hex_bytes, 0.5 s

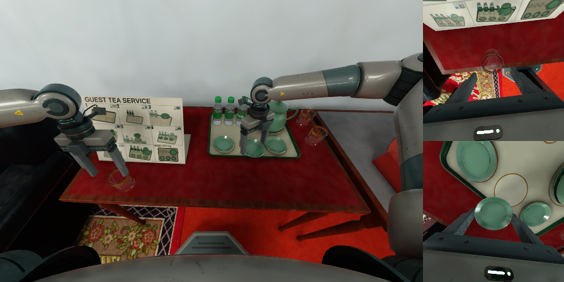R 188 506 387, 8 99 -15, 87 1 50, 105. L -360 452 235, 1 98 -21, 100 -1 0, 98. Base. Head 0 50. Camera 590, 0 77 64, 100 0 0

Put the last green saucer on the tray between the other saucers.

A079878F580080080042C8008008008008008003B6800800800800800
